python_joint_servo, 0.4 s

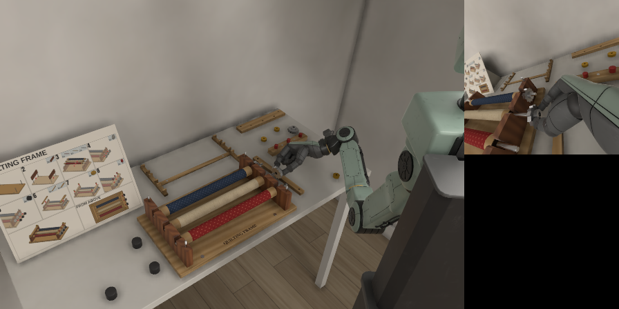R joints -4 22 83 61 -98 2, 542 264 889, -64 59 -49, 73 66 -17, 8, tips 19 39 148, 21 77 150, 9 54 76, -14 52 67. Torso joints 609. Base. Camera -602 395 1871, 77 4 -63, 8 -100 4
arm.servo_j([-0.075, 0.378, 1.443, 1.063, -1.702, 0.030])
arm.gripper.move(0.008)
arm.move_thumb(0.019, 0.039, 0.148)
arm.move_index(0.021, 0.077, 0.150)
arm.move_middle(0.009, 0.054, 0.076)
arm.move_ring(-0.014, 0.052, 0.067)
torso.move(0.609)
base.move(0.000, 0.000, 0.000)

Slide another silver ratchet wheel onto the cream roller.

arm.servo_j([-0.061, 0.331, 1.470, 1.110, -1.655, 0.086])
arm.gripper.move(0.000)
arm.move_thumb(0.020, 0.046, 0.147)
arm.move_index(0.022, 0.070, 0.149)
